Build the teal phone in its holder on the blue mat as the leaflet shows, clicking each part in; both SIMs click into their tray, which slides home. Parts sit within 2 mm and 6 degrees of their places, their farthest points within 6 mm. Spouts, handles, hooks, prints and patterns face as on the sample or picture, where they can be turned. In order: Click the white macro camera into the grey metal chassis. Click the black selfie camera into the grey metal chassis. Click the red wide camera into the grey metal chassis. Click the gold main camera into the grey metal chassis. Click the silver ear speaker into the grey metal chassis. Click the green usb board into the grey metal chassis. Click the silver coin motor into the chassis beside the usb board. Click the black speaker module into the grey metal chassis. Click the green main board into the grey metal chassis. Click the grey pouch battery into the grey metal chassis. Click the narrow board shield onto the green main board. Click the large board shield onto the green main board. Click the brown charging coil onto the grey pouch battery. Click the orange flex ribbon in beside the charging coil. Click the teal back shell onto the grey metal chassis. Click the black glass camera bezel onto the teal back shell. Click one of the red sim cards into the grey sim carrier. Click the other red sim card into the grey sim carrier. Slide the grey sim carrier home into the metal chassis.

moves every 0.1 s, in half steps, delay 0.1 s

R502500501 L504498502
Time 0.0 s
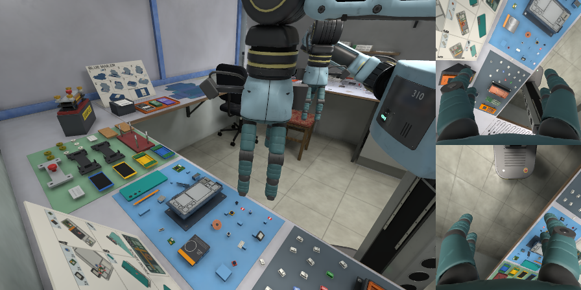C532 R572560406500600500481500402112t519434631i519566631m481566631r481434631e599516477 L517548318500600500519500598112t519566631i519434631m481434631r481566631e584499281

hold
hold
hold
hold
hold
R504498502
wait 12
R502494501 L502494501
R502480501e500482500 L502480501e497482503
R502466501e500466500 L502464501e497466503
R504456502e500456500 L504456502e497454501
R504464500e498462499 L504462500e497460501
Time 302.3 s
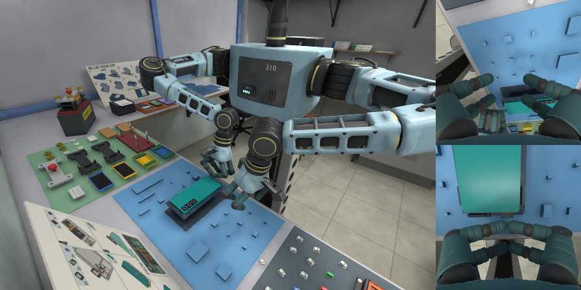C532 R498620391480596482426497567000t519491607i519506606m481507606r481493606e445538431 L520604347491599512418500442040t519528612i519472612m481472612r481528612e598532325

R502506501458500532500m500503503 L521484468
R503504499471500522500t500499501
R497502497 L503496497
R493500495
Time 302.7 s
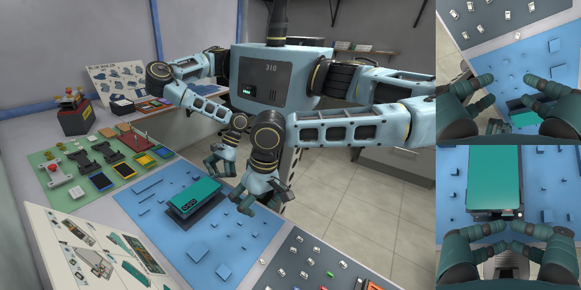C532 R498621390462583459426500568004t519490609i519510609m481510609r481490609e452542424 L525601339500600500412500453040t519528612i519472612m481472612r481528612e598530325

R490500493 L499498502498500499500
R489498491
R489498491
R489498491
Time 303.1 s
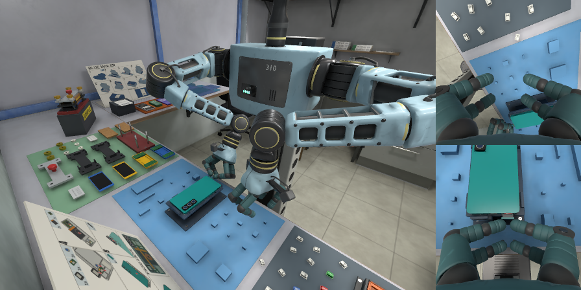C532 R496621388460581458426500568005t519490609i519510609m481510609r481490609e451541424 L525601339500600500412500453040t519528612i519472612m481472612r481528612e598529325

R491498491
R491500491
R491502491
R489502491
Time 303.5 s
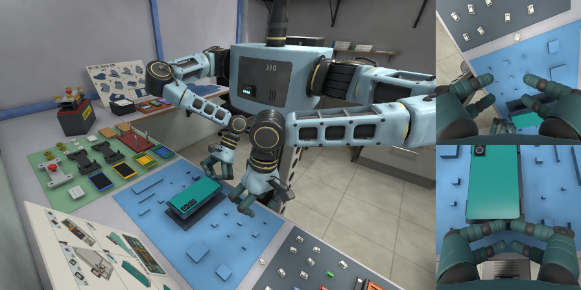C532 R495621387461582458426500568004t519490609i519510609m481510609r481490609e450540425 L525601339500600500412500453040t519528612i519472612m481472612r481528612e598529325

R487502490
R486504487
R486504487500500500500t500499502
R487504490i500501502
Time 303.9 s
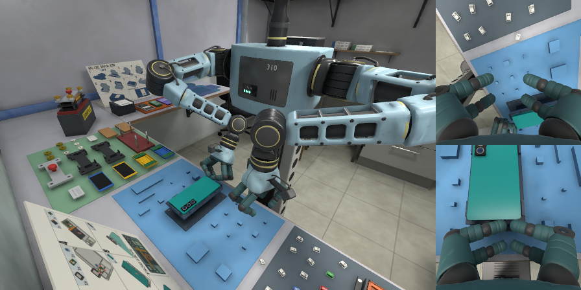C532 R495621386460581457426499567003t519491607i519510607m481510609r481490609e450540425 L525600339500600499412500453040t519528612i519472612m481472612r481528612e598529325

R492500494t500498503i500501503
R496498500
R502496505t500498504
R505496509t500493503i500507503m500504500r500496500
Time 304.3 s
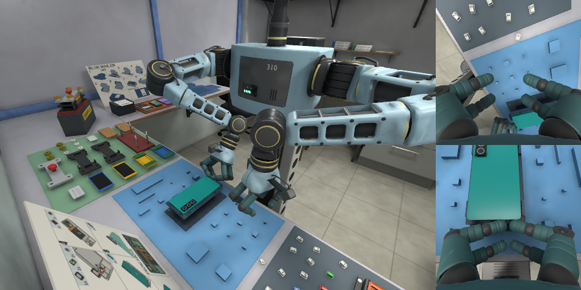C532 R495621386460581457426499567002t519491608i519509608m481510609r481490609e451540425 L525600339500600500412500453040t519528612i519472612m481472612r481528612e598529325

R510492513t500492503i500508503
R511488514t500491502i500509502m500505500r500495501
R511486514t500484501i500516501m500514501r500486502
R507484510t500488501i500513501m500514503r500486503
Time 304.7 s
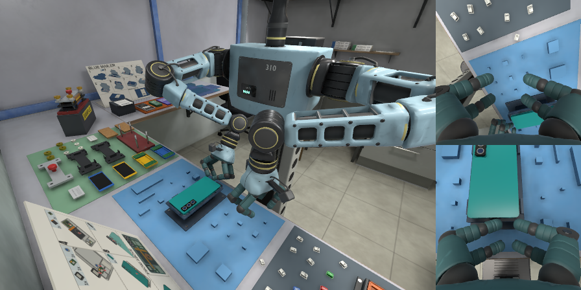C532 R495620388460581457426500568017t518483611i519516611m481514609r481486609e451540424 L525601339500600500412500453040t519528612i519472612m481472612r481528612e598529325

R499474508t500493501i500508501
R485462509503500497500
R453448517511500490500
R419440530521500481500
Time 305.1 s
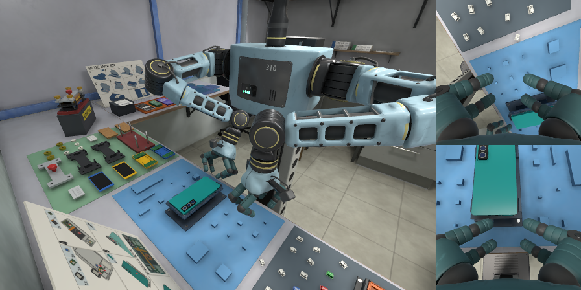C532 R495615389461582458426499567040t518472612i519528612m481527612r481473612e448536427 L525601339500600500412500453040t519528612i519472612m481472612r481528612e598529325

R381436541531500474500
R357436552536502468500e417418704
R344442556540502463500
R342454555539502461500
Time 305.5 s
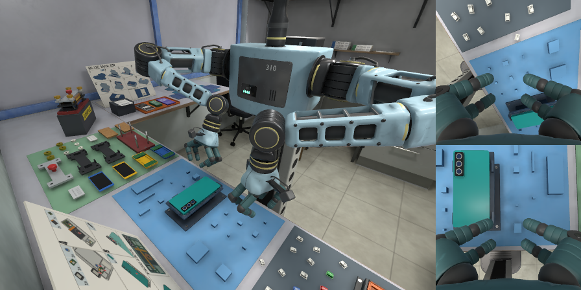C532 R480607395471591471426498567040t518472612i519528612m481527612r481473612e436526448 L525601339500600500412500453040t519528612i519472612m481472612r481528612e598529325

R348468551539500462500
R362480546535500465500
R395488535527500475500
R430494524518500484500
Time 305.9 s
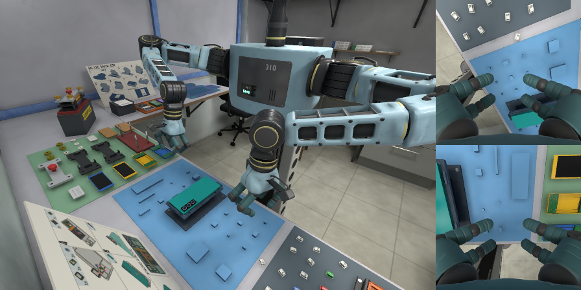C532 R453601405494600493426500567040t518472612i519528612m481527612r481473612e432524478 L525600339500600500412500453040t519528612i519472612m481472612r481528612e598529325

R466496513510500491500
hold
R497498503
hold
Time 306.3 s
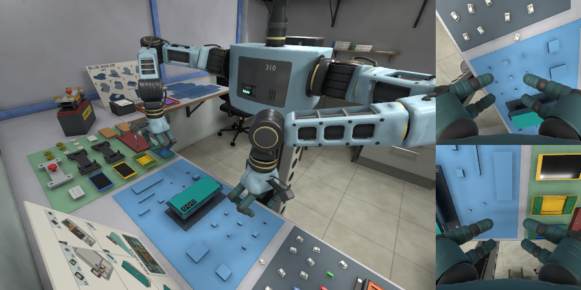C532 R447600407500600499426500567040t518472612i519528612m481527612r481473612e432524480 L525601339500600500412500453040t519528612i519472612m481472612r481528612e598529325

hold
hold
hold
hold
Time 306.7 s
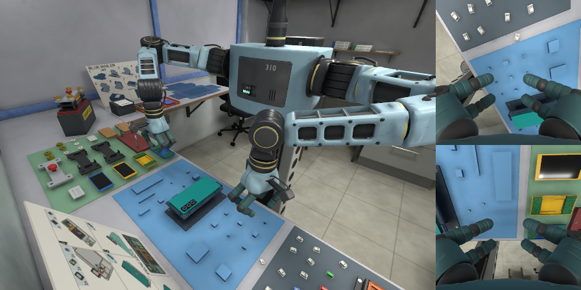C532 R447600407500600499426500567040t518472612i519528612m481527612r481473612e432524479 L525601339500600500412500453040t519528612i519472612m481472612r481528612e598529325

hold
hold
hold
hold
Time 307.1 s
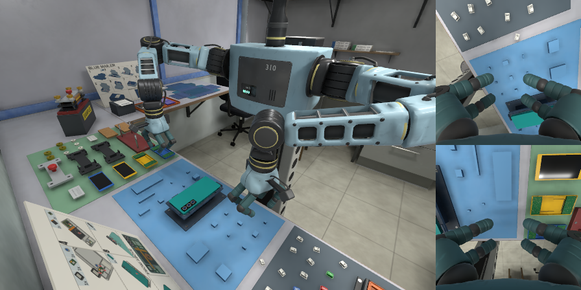C532 R447600407499600499426500567040t518472612i519528612m481527612r481473612e432524479 L525601339500600500412500453040t519528612i519472612m481472612r481528612e598529325

done
